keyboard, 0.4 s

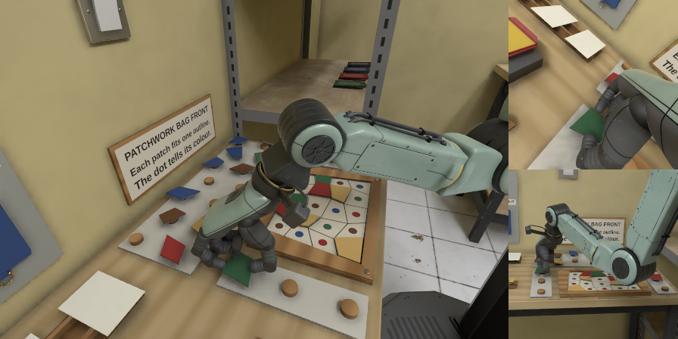R -43 384 302, 8 99 -10, -97 10 20, 25, tips 22 25 129, 22 85 131, 8 53 89, -13 48 80. Base. Camera 384, -2 53 85, 100 4 0

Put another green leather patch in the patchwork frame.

> r3 x17 thumb 1 5 -1 index 1 -6 -1 middle 0 0 -7 ring 0 0 -5
